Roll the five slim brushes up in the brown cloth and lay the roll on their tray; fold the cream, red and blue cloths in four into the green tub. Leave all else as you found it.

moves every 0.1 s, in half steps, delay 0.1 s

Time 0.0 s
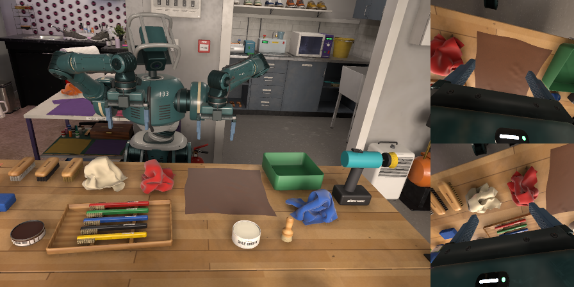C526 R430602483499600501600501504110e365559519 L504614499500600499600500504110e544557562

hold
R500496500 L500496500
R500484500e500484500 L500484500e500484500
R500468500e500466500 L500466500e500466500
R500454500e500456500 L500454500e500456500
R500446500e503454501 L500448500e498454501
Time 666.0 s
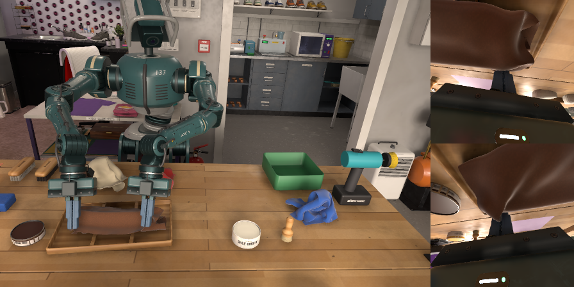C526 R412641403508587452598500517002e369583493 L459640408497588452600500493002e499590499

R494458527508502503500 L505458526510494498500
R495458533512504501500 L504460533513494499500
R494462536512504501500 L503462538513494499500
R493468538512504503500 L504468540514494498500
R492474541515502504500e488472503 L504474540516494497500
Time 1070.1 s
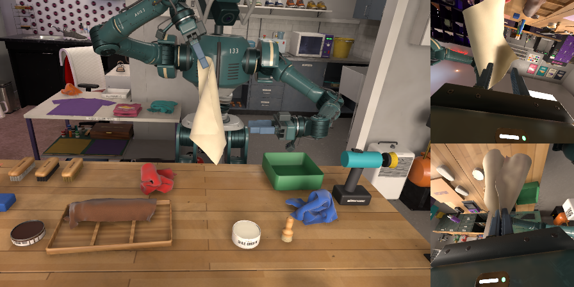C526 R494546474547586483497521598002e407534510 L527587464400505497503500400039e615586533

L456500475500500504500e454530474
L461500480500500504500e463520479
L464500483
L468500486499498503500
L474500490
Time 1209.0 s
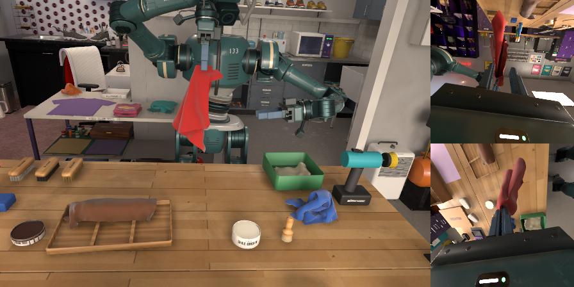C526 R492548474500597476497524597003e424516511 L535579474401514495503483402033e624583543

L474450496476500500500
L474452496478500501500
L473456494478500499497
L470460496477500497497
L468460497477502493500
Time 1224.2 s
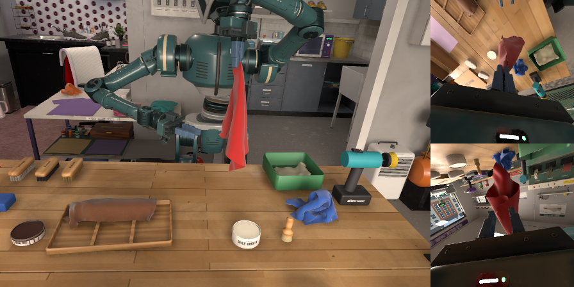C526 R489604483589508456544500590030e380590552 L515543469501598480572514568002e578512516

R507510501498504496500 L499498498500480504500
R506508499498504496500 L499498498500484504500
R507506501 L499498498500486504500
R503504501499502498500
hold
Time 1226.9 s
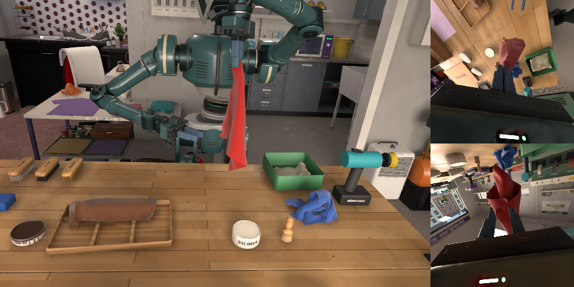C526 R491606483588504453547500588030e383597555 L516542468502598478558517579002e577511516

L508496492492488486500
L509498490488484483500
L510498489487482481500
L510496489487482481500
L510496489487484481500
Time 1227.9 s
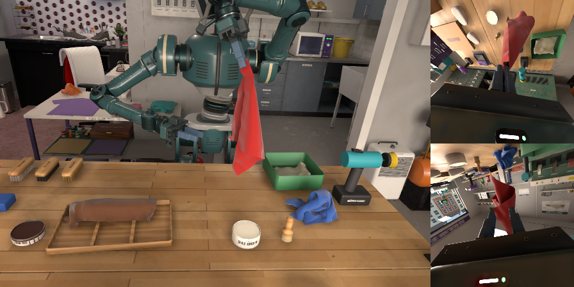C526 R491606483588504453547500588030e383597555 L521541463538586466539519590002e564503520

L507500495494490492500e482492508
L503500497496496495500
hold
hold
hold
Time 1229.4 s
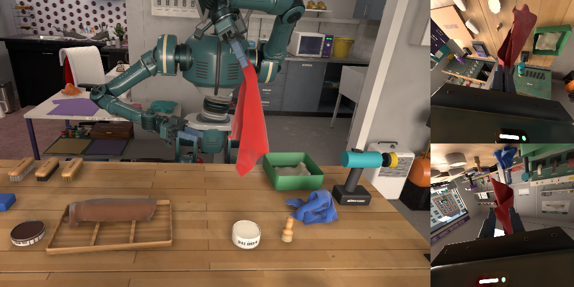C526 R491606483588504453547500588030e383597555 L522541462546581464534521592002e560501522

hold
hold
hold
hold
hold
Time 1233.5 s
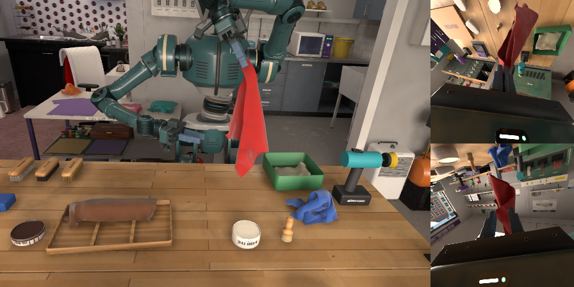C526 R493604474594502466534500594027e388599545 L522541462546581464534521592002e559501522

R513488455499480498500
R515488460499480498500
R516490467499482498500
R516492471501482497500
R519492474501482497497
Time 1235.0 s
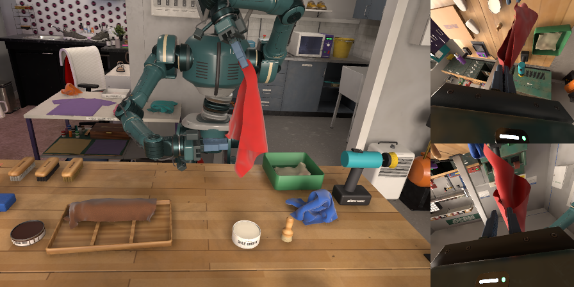C526 R514598454599494510490500600021e423600515 L522541462546581464534521592002e559501522

R521500502
hold
hold
hold
hold
hold
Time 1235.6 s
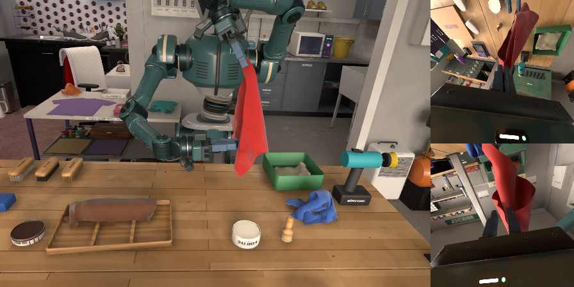C526 R519598455599494510490500599021e426600514 L522541462546581464534521592002e559501522

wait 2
R504500500
R509500500
R512500501
R512500503
R514500503
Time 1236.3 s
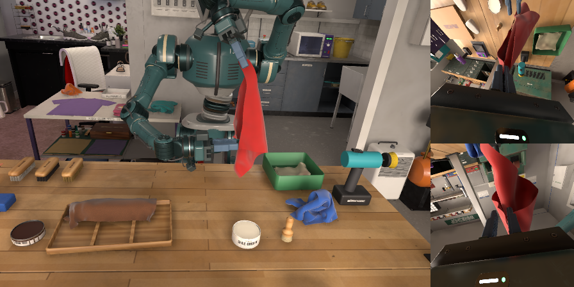C526 R521598455599494510490500599021e427601514 L522541462546581464534521592002e559501522

R516500502
R516500502
R515500500
R515500500500502500500
R515498500500504500500
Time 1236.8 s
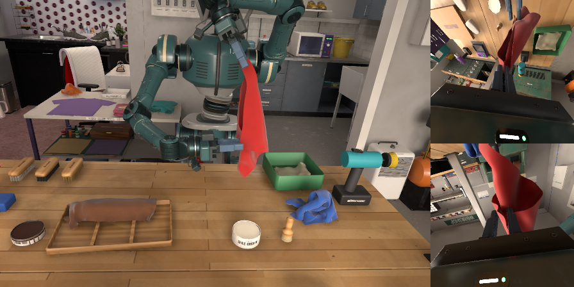C526 R525598455599494510490500600021e429601513 L522541462546581464534521592002e559501522

R515500500
R515500500500502500500e504498498
R511498500500504500500e499496498
R508498499
hold
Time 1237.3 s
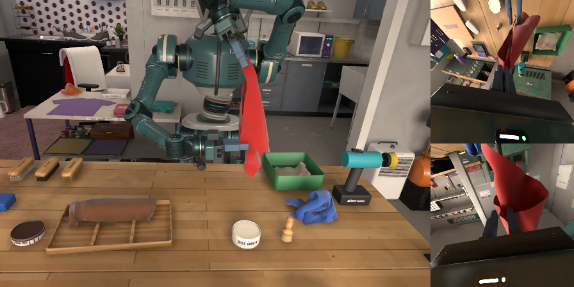C526 R529598455600494507493500600021e431601513 L522540462546581464534521592002e559501522

hold
hold
hold
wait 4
R500500500500500500493
hold
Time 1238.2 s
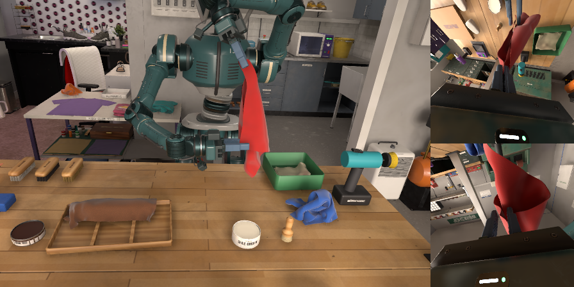C526 R529598455600494507493500600021e431601513 L522541462546581464534521592002e560501522

R500502500500500500493
hold
hold
hold
R501500502500500500495
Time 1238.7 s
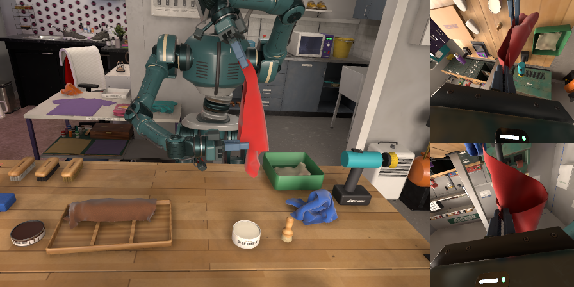C526 R529598455600494507493500600007e431601513 L522541462546581464534521592002e560501522

hold
hold
hold
hold
hold
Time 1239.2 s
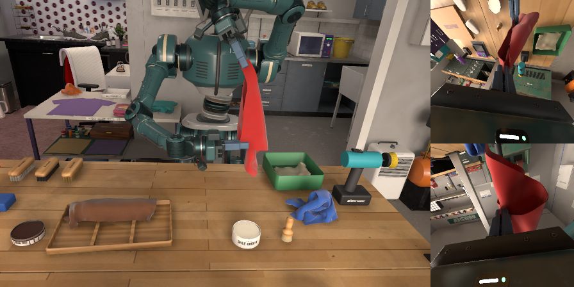C526 R529598456600494507493500600002e431601513 L522541462546581464534521592002e560501522

hold
hold
hold
hold
hold
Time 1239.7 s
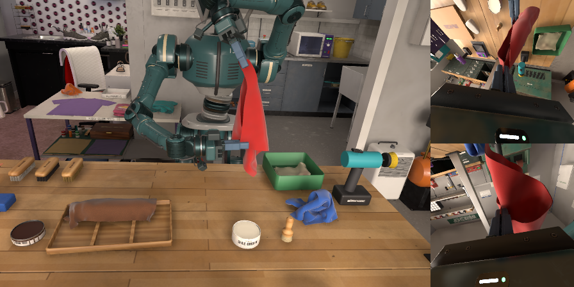C526 R529598456600494507493500600002e431601513 L522541462546581464534521592002e560501522

hold
hold
hold
hold
R498500501
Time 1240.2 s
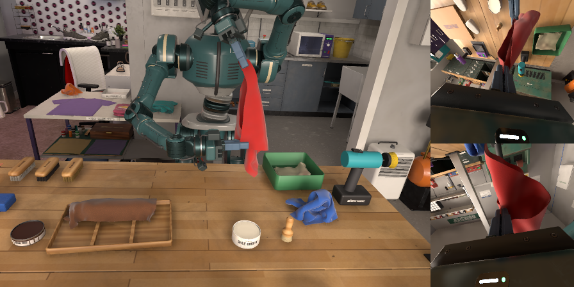C526 R529598456600494507493500600002e431601513 L522541462546581464534521592002e560501522

R492496501500500504500 L503500501502502505500
R482494504500500511500 L505498502503504512500
R476490504499500518500 L510498502502504514500
R471488504500500520500 L510498502503504516500
R467486506498500521500 L510498502504504520500
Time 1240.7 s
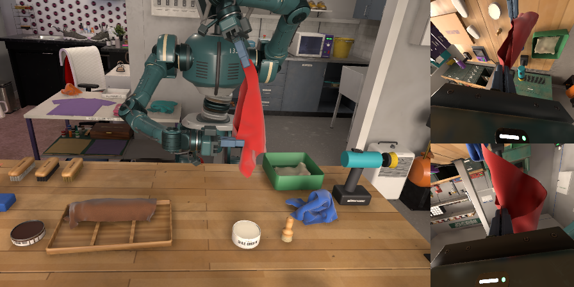C526 R526597456600501507493500600002e426598513 L523540462540585465535522591002e564501522

R466486506499500522500 L512500501503506523500
R464484507500500524500 L512498501503506523500
R464484507498498525500e457446491 L512498503504506524500
R464484507498498525500e461444491 L512498503504506524500
R464482507499500527500e467450495 L512500501503506523500
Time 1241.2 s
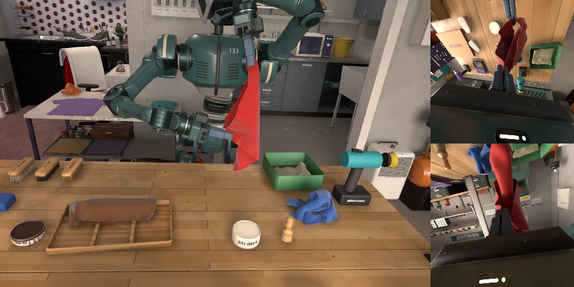C526 R515592458597525507493500600002e414587511 L526540463517593466535526590002e577503522

R464482507499500527500e471454498 L512502501503506523500
R462480508496502526500e471452499 L511504506503506523500
R463480510494502527500e470450502 L511506506503506523500
R463476510494502527500 L512510508506506524500
R461476511493502529500 L512514508506508524500
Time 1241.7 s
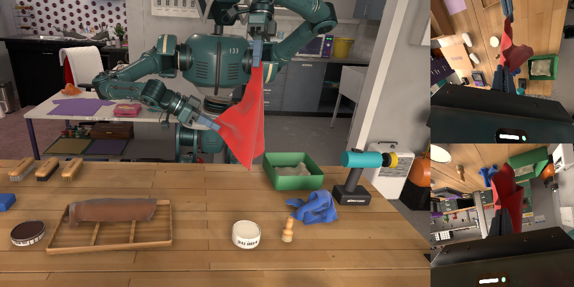C526 R505587461587549504494502600002e405574510 L530541464495595469534531589002e590508524

R461476511491504530500 L511514506504508524500
R464478512493504529500 L512518508504506524500e549528511
R465482511492504527500 L513518510504506524500
R467484510492504526500 L510520509504506524500
R470488511493502525500 L508520508504506524500
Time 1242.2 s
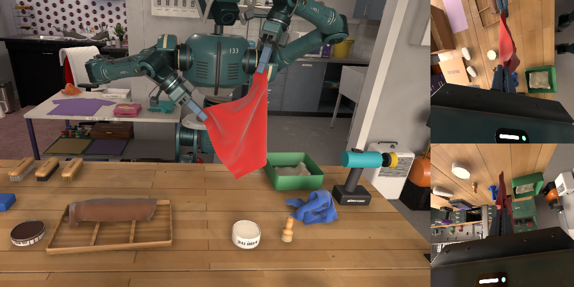C526 R495581463571570496497509600002e399561512 L533546466471592474532535588002e603516526

R472492510495502524500 L508520508503506523500
R475496509496502521500 L508522509503506523500
R476496510495502519500 L508526509503506523500
R476496510494502520500 L508530508504506524500
R478498510495504519500 L506532508503508523500
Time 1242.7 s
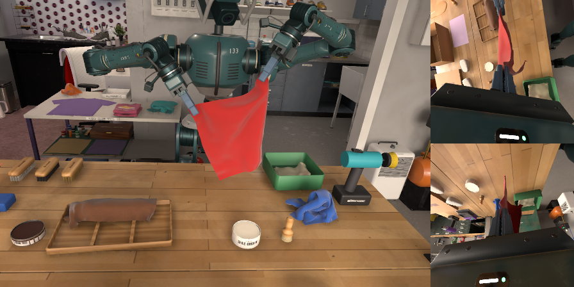C526 R488579466555583491497513599002e398553513 L535552469450584479529539587002e613527529

R479498507495504519500e499474503 L506532508503508523500
R482498508497502519500 L506532508505506522500
R484498507496502517500 L506532508504506520500
R488498507496502515500 L503532507503506521500
R490498507496502515500 L502530505502504519500
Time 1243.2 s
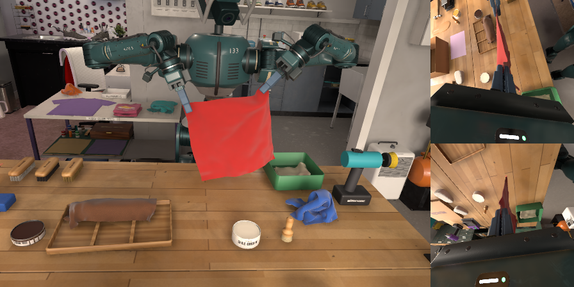C526 R482579468540591486497516599002e398548513 L537561471433573486527541587002e621538533

R494500507497502512500 L502528505504504518500
R496502506499502512500 L501526506504506518500
R497502503499502512500 L502526504503504516500
R497502503497502512500 L502526504503504516500
R497504503496502511500 L501526506503506516500e509520511
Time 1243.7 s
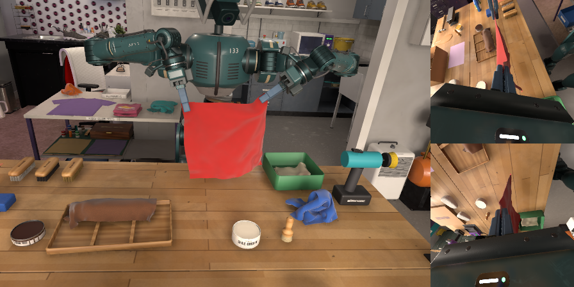C526 R481579470528594483497518598002e400544512 L537569472421561491524543587002e625547536

R498504505498502510500 L500524504503504516500
R497502503499502507500 L501522502502504514500
R499502503499502507500 L503518501501504513500
R499504503499502507500 L502516504502502510500
R499502503498502505500 L501514502501502508500
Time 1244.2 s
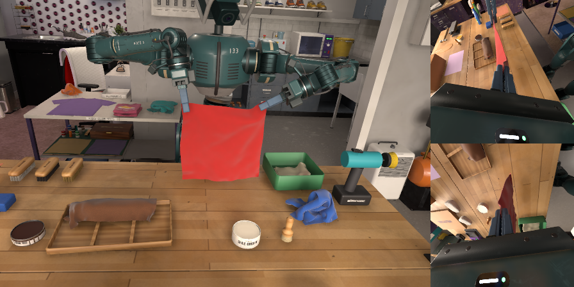C526 R480580471520596481497520598002e402543511 L537575473413550496521544587002e626553538

hold
L498500501501500502500
hold
L500500500
hold
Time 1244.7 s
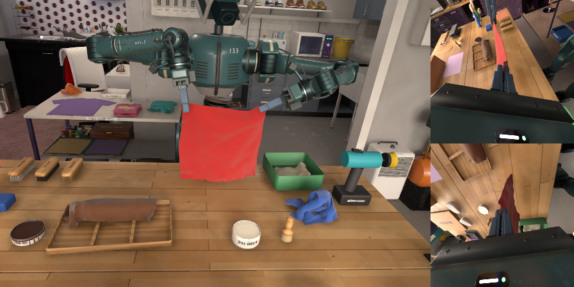C526 R480580471518596480497521598002e402542511 L537576474412547497521544587002e627554538

hold
hold
hold
hold
hold
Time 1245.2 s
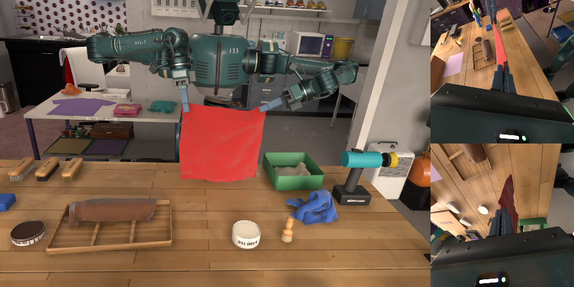C526 R480580471518596480497521598002e402542511 L537576473412547497521544587002e627554538

hold
hold
hold
hold
hold
hold
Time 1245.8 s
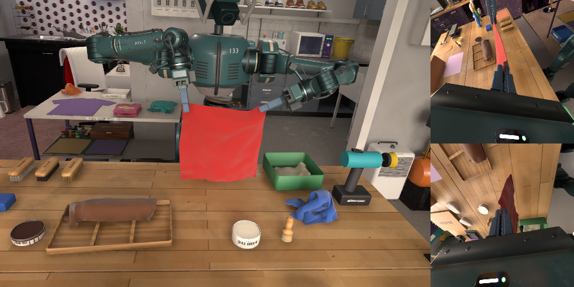C526 R480580471518596480497521598002e402542511 L537576473412547497521544587002e627554538

R497506499499500503500 L500512500
R496514500500500504500 L499524498
R496518500500500504500 L498532496
R497518497500500504500 L499532494
R498520495 L499530494
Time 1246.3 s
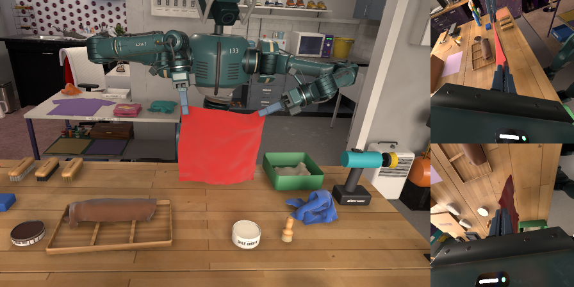C526 R480583471516597480496521598002e402543511 L537580473412547497521544587002e627556538

R499522492 L500526491
R501522487 L501526487499500498500
R501522482e507506495 L501524482
R501524478502502499500e507504495 L501522478501500497500
R500524476 L501522478500498496500
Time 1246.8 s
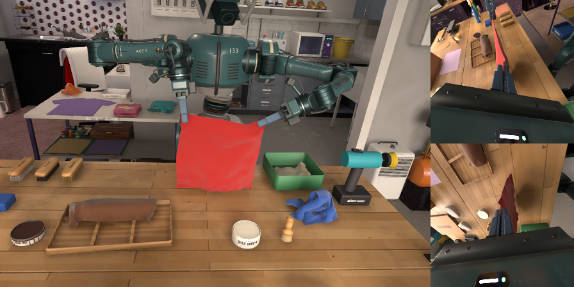C526 R479589468515597480496520598002e403545510 L537588470412548497521544587002e625559535

R500526476500500500500 L501524478
R500524476 L500524476499500498500
R500524476502500499500 L502524475499500498500
R500524474 L502526475498500496500
R500526474 L501526473e485500480
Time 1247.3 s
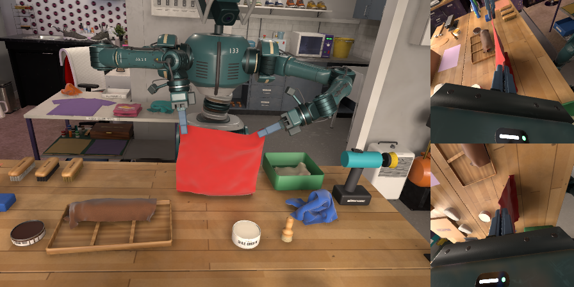C526 R480595461515597482497519598002e405548508 L537594463413550497522544587002e621561531

R501526473501500502500 L501526473498500496500e481504476
R501524471 L501524471498500496500e479510477
R501524471502500499500 L501526471498500496500e480508478
R501526471 L501528471
R500524470502500499500 L501526471497500497500
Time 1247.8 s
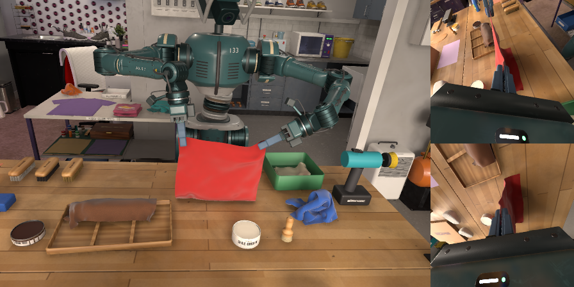C526 R480603454515598483497517598002e409551505 L538601456415553497524544586002e616563525

R501524471 L501524471
R501526473 L501526471498500496500
R501526473501500502500 L501526471498502496500
R501526471503500501500 L501526473498502496500
R501526471 L503526472498500496500e472522482
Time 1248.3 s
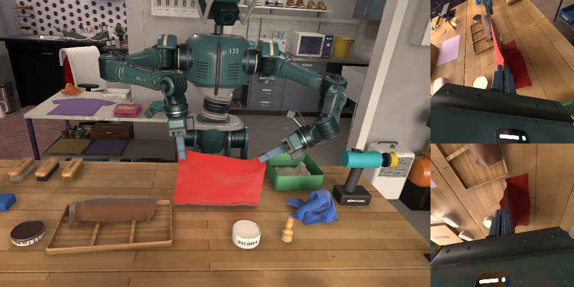C526 R480610446515598485496516599002e414555503 L538608448416555497526545585002e610566519

R501524471502500499500 L502526471498500495500
R500526474 L501526471498500495500
R500526474502500499500 L500526474497502497500
R500522476 L500524476497502497500
R501520478503500501500 L501522478498500496500
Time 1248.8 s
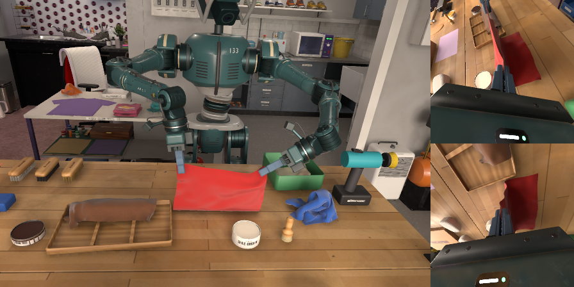C526 R480617438515598488496513599002e421559500 L538616440418557497529545584002e601571514

R500520480 L502520479498500496500
R501520482 L503520481
R502518484500500500500 L501520482497500499500
R500516485 L500518485497502497500
R501514487502500499500 L501514487
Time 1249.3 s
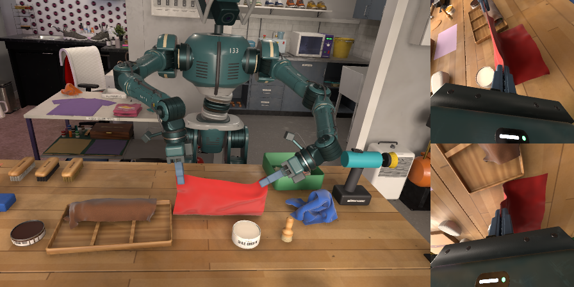C526 R481622433515598489496511599002e427562499 L538621435419559497531546583002e592573510

R500510489 L500510489
hold
R499502498
hold
hold
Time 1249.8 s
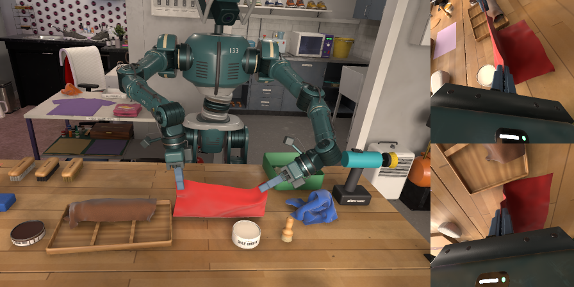C526 R481625431515598490496511599002e430563498 L538624433420560497532546583002e587574508

hold
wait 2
R498506496 L501508497
R498514495498502501500 L499516494497502499500
R498520495 L497520493497504497500
R497518497498500501500 L498518495496504495500
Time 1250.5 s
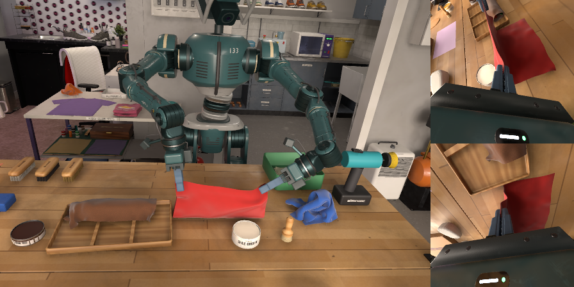C526 R480626430515598489497511599002e431564498 L538625432420560497532547582002e585575507

R497514503496500500500 L497514503491506495500
R499508512491500500500e471496504 L497510514489508494500
R496506521489500500500 L499506527484512494500
R495504528489500500500 L497504534480516494500
R495508533488500499500 L496504537480518494500e554488522
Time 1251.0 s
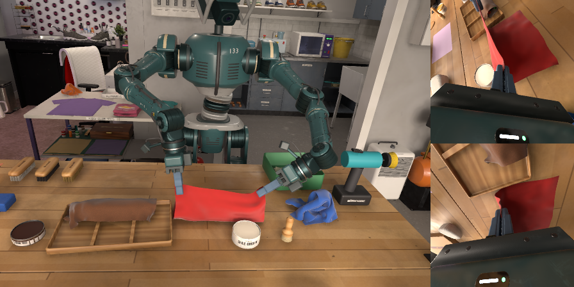C526 R480630431514598485497516599002e425565499 L537629434423563497539551577002e589576509

R497508532488500499500 L497506538482518493500e544492520
R495510528488500499500 L497506534482516493500e536498517
R496510526489500500500 L498510529483516492500e526496515
R498512525489500500500 L497512528483518492500e520496511
R497514523488500499500 L496514526483518492500
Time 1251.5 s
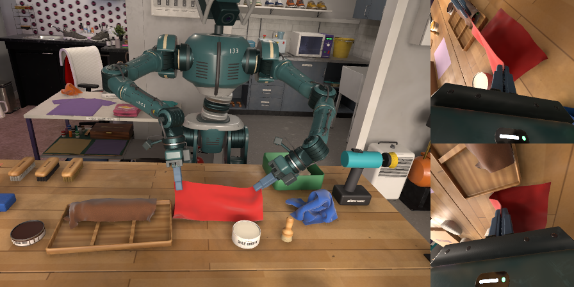C526 R479632441515595473497528596002e414565504 L536631444427569497555561557002e601574514

R496516521488500499500 L498516525483516492500
R496514521489500500500 L499516527485516491500
R499516522489498500500 L498516525485516491500
R498518521489500500500 L497516523487516490500
R497518519489500500500 L497518523488516492500
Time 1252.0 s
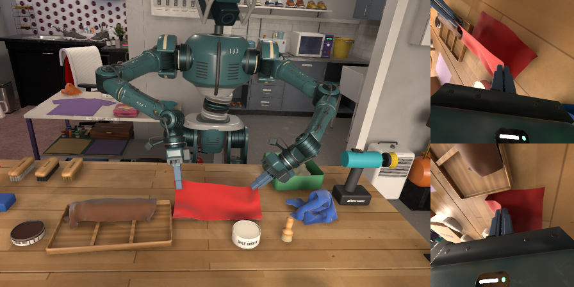C526 R478636447516592463497538592002e408567507 L536635451433574497568563538002e605574517

R497516519489500500500 L497518523488514492500
R497518519491500500500 L499520522490512491500
R497518519491500500500 L499520522490512491500
R496518517491500500500 L498520521490512493500
R498518516489500500500 L498520521492512492500
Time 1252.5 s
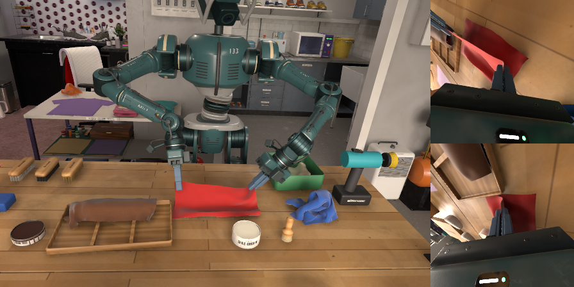C526 R477641452516588454497547588002e404571510 L535640457439579497577560522002e607574519

R497516514491500500500 L499518518492512492500
R497516514491500500500 L501516517495510493500
R499514512491500500500 L500516515496510495500e499496498
R499512512494500501500 L499514513498510496500
R498510510494500501500 L499512512498510496500
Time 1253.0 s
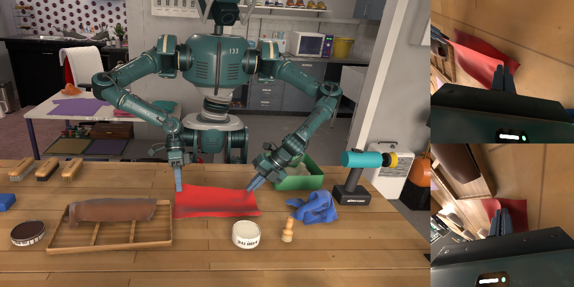C526 R477645456516583447497554584002e402575512 L534645462443582499582557510002e608574520

R498510510493500499500 L500512511498510496500
R499508507493500499500 L500510511498508496500
R498506505 L501508508498506496500
R497504503498500501500
hold
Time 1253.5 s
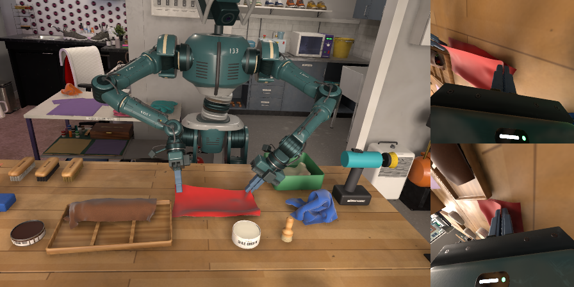C526 R477648458517580443497558581002e401577514 L534648465445584502584555503002e607575519

hold
hold
R500500500500502500510 L500500500500500500510
R500500500500502500507e503496497 L500500500500500500507
Re500490496
R500498500500498500497
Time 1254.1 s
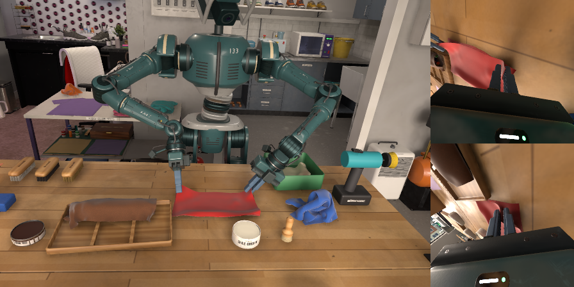C526 R476648459516580442498559581008e401577514 L534648465445584502584555502008e607575519

hold
R500500500500500500506
hold
hold
R500500500500500500508 L500500500500500500506
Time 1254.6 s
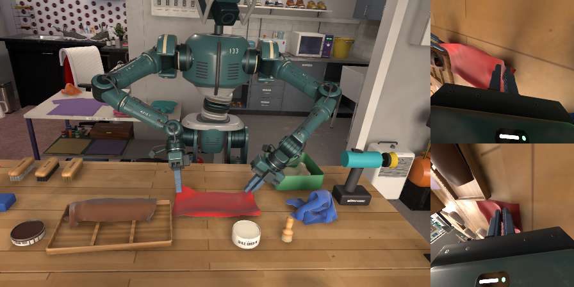C526 R476648459516580442497559581006e401576514 L534648465445584502584554502008e607575519

hold
hold
hold
R501498502 L503498501
R500498509498500501500 L511496500501500502500
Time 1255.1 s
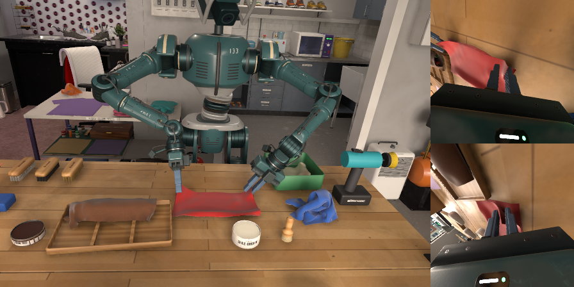C526 R476648459516580443497559581014e401576514 L534648465445584502584554502014e607575519

R498498516 L520494500
R498498525496500500500 L529492501500500504500
R498494531 L531488502
R497492532497500499500 L525486502499500503500
R494490527498500501503 L515480500500500500507
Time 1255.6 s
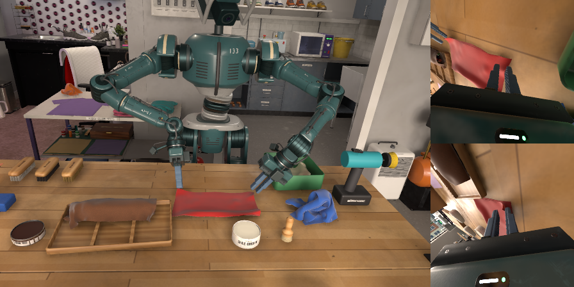C526 R476647465517579440497561579014e399577516 L541646465443582502582557502014e611575522

R494484522503500501500 L506474499500500496500
R493474518509500500500 L499468498499498492512
R491462515515500500500 L495460498498498486500
R489456516518500501505 L490458498498498481507e492456482
R485454515518500501500 L488460497497498479500
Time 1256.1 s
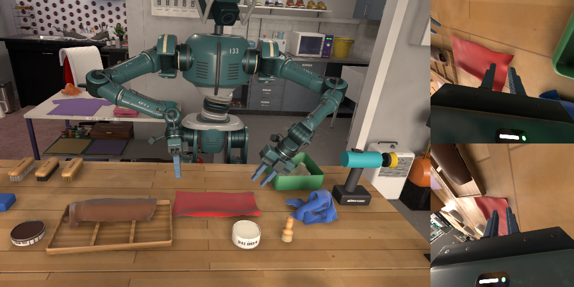C526 R474639470516583446497555584021e395574518 L541637465450587500587550503033e613569523

R484456514520500500500 L487468499497500477506
R481458513518502501500 L483476501497500477500
R476460515516502502503 L475482502497498477506
R471458515519500503500 L469484505496498476500
R469458514519500503500 L464486507495498474506
